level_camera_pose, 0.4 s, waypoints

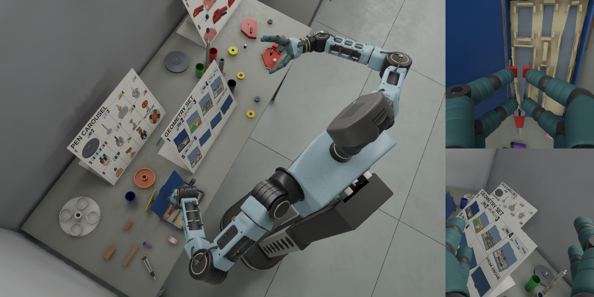R 295 1167 832, -95 8 -30, -31 -41 86, 112, tips 19 -66 131, 19 66 131, -19 66 131, -19 -66 131. L -52 1481 302, -18 98 10, 85 21 -49, 11, tips 19 14 129, 19 -13 129, -19 -9 129, -19 10 129. Base. Camera 1560, 9 93 34, 100 -9 0
R574792458405508470469459586112t500500500i500500500m500500500r500500500 L487870325482598510585521451011t500500500i500500500m500500500r500500500 B500500500

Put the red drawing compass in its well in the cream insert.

L487876326482598510585521451000t500497499i500506498m500508496r500492496
